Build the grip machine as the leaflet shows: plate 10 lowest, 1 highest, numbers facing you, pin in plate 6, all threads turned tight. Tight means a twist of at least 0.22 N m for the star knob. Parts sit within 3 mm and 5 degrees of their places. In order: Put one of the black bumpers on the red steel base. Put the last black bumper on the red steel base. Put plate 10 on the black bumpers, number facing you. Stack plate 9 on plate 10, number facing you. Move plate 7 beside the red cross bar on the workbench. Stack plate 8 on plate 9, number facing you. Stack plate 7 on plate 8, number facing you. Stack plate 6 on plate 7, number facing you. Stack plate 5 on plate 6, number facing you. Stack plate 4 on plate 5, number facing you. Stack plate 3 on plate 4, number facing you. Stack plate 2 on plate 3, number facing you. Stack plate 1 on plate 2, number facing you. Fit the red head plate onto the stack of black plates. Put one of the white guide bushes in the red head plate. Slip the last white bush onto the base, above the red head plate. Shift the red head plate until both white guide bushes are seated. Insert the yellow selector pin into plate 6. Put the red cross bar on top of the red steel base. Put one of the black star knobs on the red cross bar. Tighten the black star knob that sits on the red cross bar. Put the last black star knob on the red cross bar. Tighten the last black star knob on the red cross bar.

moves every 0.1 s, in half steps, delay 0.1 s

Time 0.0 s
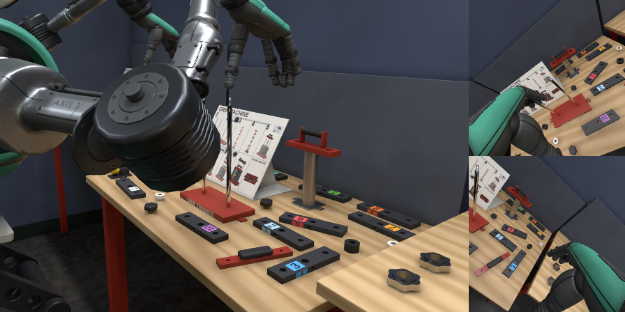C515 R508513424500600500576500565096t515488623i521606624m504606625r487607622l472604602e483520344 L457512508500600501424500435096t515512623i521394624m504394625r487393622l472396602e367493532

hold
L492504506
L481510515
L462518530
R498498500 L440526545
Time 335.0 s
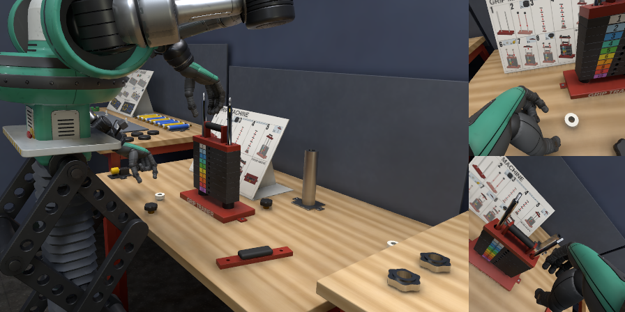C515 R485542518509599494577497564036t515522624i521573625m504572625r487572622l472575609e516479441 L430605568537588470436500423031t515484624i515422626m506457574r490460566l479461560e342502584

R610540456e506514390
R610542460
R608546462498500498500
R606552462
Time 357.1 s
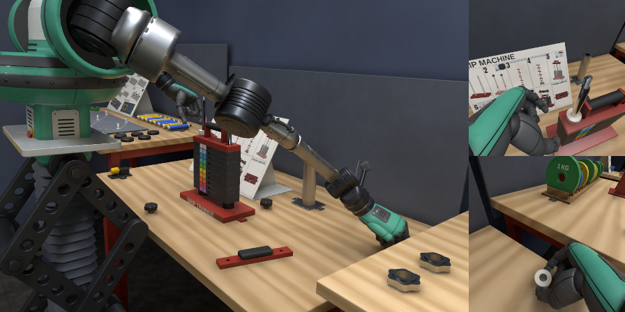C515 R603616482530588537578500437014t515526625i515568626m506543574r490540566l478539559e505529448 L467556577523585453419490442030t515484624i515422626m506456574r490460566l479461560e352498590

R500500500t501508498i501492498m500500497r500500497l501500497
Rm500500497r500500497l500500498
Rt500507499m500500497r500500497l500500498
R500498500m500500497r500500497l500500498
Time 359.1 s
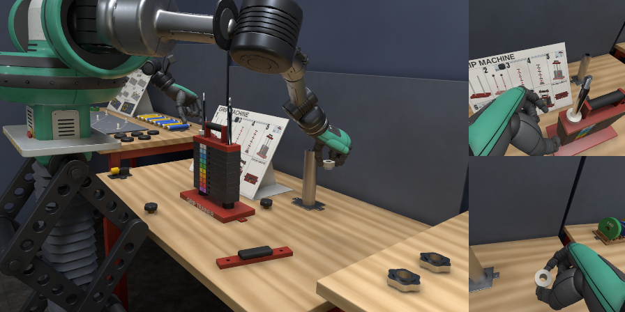C515 R558565504494588547599499513014t515527624i515567625m506545565r490541558l478542553e511493402 L467556577523585453419490442030t515484624i515422626m506456574r490460566l479461560e352499590

R409418551500446502500
R407420551500444502500
R409420553500444502500
R409422555500444502500
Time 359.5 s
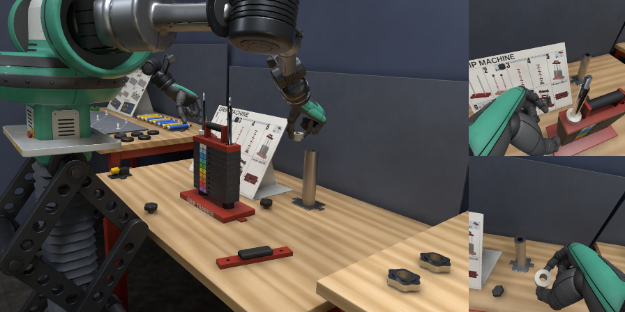C515 R538548514477588542587500549014t515527624i515567625m506545565r490541558l478542553e510487401 L467556577523585453419490442030t515484624i515422626m506456574r490460566l479461560e352498590

R407422557500444502500e512466531 Le500500500
R407422557500446502500
R411424557502448502500
R417432555502452502500
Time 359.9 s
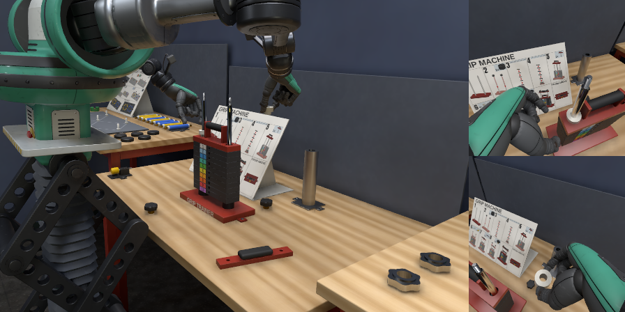C515 R519533525463588530563500578014t515527624i515567625m506545565r490541558l478542553e513481409 L467556577523585453419490442030t515484624i515422626m506456574r490460566l479461560e352498590

R436448544500462502500
R457466528500474502500
R479482513
R492492504502496500500
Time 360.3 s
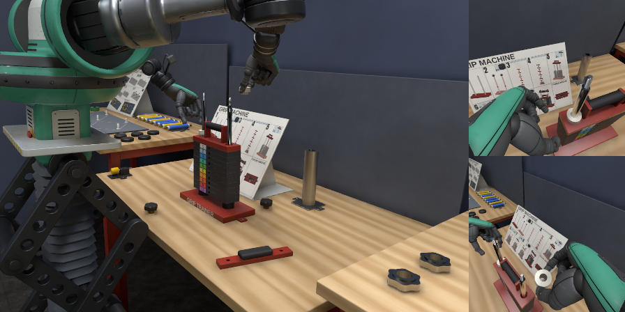C515 R507523533456588520542500591014t515527624i515567625m506545565r490541558l478542553e515479416 L467556577523585453419490442030t515484624i515422626m506456574r490460566l479461560e352498590

hold
hold
R494504504500500502500
R485508511
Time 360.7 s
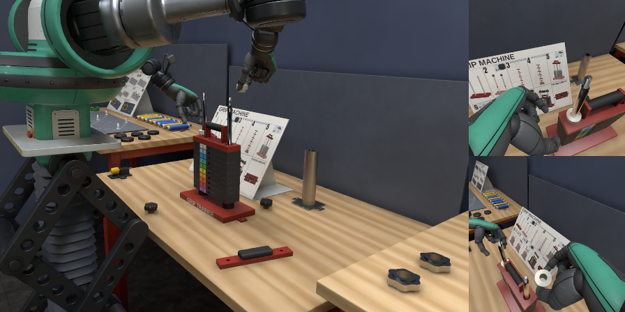C515 R506523533456588520541500591014t515527624i515567625m506545565r490541558l478542553e515479416 L467556577523585453419490442030t515484624i515422626m506456574r490460566l479461560e352498590

R471512518e503492518
R463514520e501484522
R465516518e501488524
R473522514e503502518
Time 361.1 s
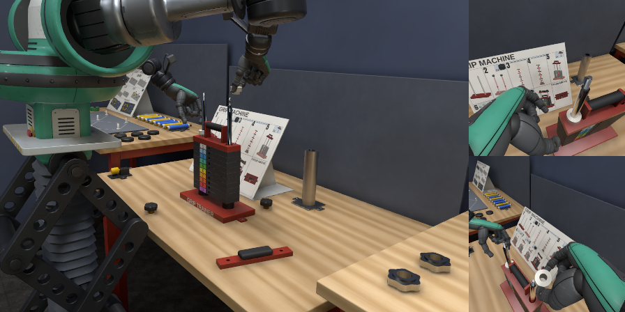C515 R500526536456587520541500591014t515527624i515567625m506545565r490541558l478542553e516478420 L467556577523585453419490442030t515484624i515422626m506456574r490460566l479461560e352499590

R486518509
R496526502
R500532498
R500528500
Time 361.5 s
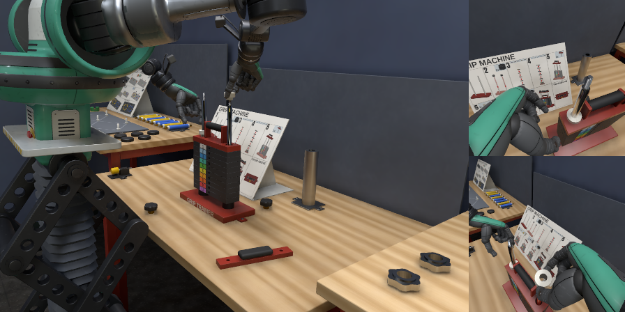C515 R498531538456587520541500591014t515527624i515567625m506545565r490541558l478542553e516479422 L467556577523585453419490442030t515484624i515422626m506456574r490460566l479461560e352498590

R500522500
R500516500
R500514500t501508498i500494499r499501499
L500500500
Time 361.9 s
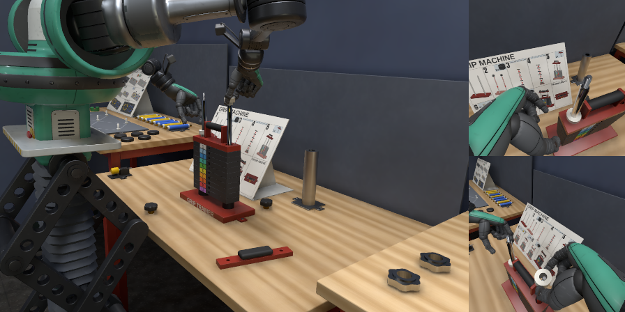C515 R498534538456587521541500591014t516527624i516567625m506545565r490542558l478542553e516480422 L467556577523585453419490442030t515484624i515422626m506456574r490460566l479461560e352498590

hold
hold
R500506500500500500500t498507499
R500504500504500502500
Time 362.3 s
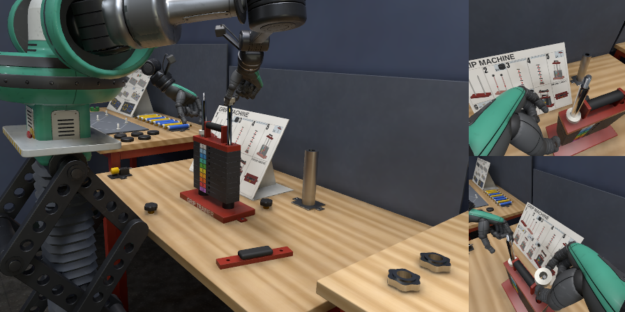C515 R498535538456587520541500591014t517527624i515567625m506545565r490542557l478542552e516481422 L467556576523585453419490442030t515484624i515422626m506456574r490460566l479461560e352498590

R500502500506500502500t498507499
R500500498506500502500t500505499
R500502498504500502500t500501500i500498500m500500501r500500501l501499501
R500502498m500500502r500499502
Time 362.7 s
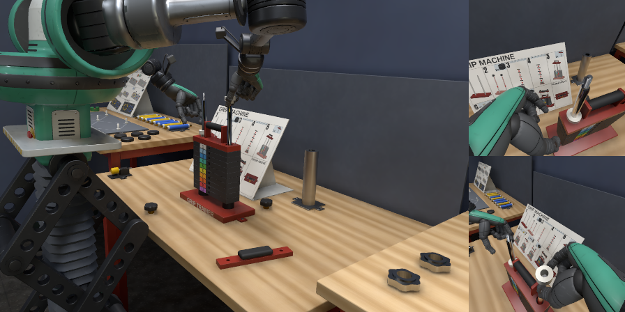C515 R498535538455586523541497591008t515531624i515564625m506544565r490542557l478542552e516482421 L467556577523585453419490442030t515484624i515422626m506456574r490460566l479461560e352498590

Rl501499502
R500500500t500502499i500496499m500500502r500500502
R502502502
hold
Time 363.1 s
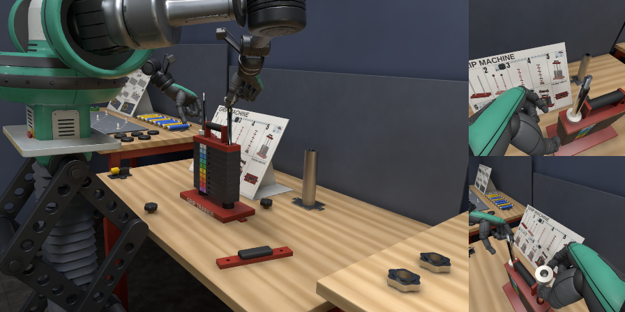C515 R498536538454586524541497591009t515530623i515564625m507544567r490542560l479540555e516482421 L467556577523585453419490442030t515484624i515422626m506456574r490460566l479461560e352498590

R500500502t500503500m500500501
R496500502
R498502500
hold
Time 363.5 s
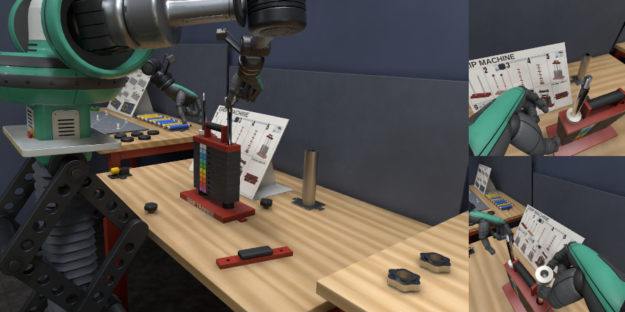C515 R498536538454586524541497591008t515530624i515564625m507544568r490542560l479540555e516482421 L467556577523585453419490442030t515484624i515422626m506456574r490460566l479461560e352498590

R500504498
hold
hold
Ri500498500
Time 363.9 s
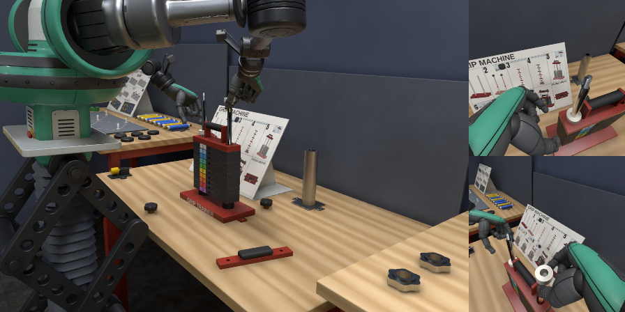C515 R498537538454586524541497591007t515531624i515562624m507544568r490542560l479540555e516483421 L467556577523585453419490442030t515484624i515422626m506456574r490460566l479461560e352498590

R500500500i500498500
hold
Rt500503499
R500500500500500502500i500498499
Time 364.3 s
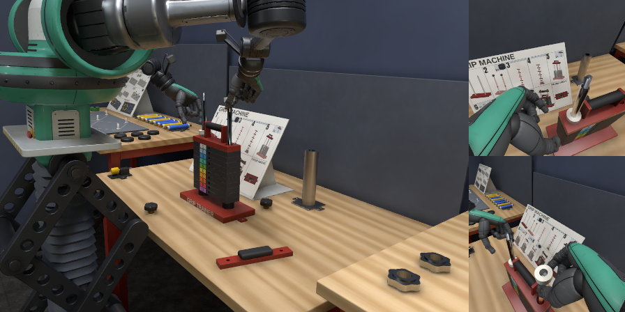C515 R498537538454586524541497591006t515531624i515561625m507544568r490542560l479540555e516483421 L467556577523585453419490442030t515484624i515422626m506456574r490460566l479461560e352498590

R500500500502500506500
R500500498502500508500i500498500
R500502498505500510500
R500502498505500510500
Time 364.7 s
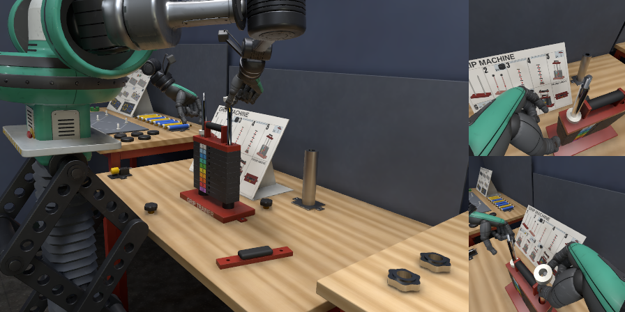C515 R498537538450583525542497591005t515532623i516560625m507544568r490542560l479540555e516485420 L467556577523585453419490442030t515484624i515422626m506456574r490460566l479461560e352498590

R500504498505500510500
R500504498
R498504498
R498502498i500498499
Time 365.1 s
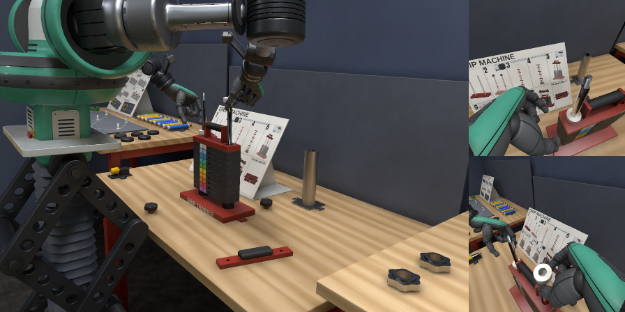C515 R497538538446580527542497591004t515533623i516560625m507544568r490542560l479540555e516487419 L467556577523585453419490442030t515484624i515422626m506456574r490460566l479461560e352498590

hold
R500500498
R502500498
R504500498
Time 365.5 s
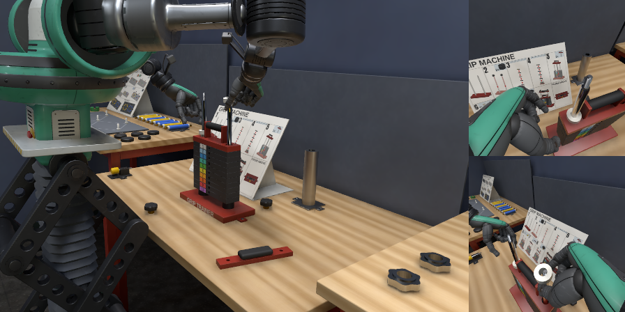C515 R497538537446580527542497591004t515534623i516560625m507544568r490542560l479540555e516487419 L467556577523585453419490442030t515484624i515422626m506456574r490460566l479461560e352498590

R504500500i500498500
R502500502
R500500504
R498500504t500502500
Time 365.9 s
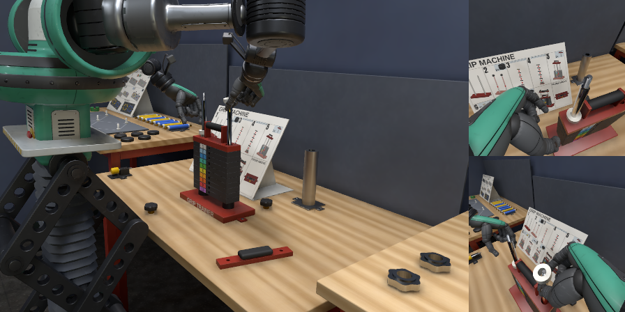C515 R498538538446580527542497591004t515533623i516560625m507544568r490542560l479540555e516487419 L467556577523585453419490442030t515484624i515422626m506456574r490460566l479461560e352498590

R496500502
hold
R498502500t501503500
Ri500498500
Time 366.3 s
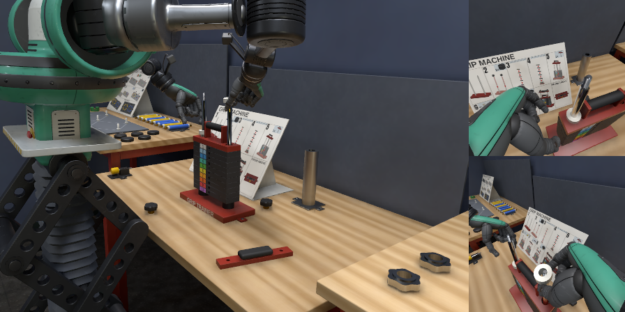C515 R497538538446580527542497591004t515533624i516559625m507544568r490542560l479540555e516487419 L467556577523585453419490442030t515484624i515422626m506456574r490460566l479461560e352498590

R500504498
Rt500503499i500497499
R500504498t500504499
Rt499503499
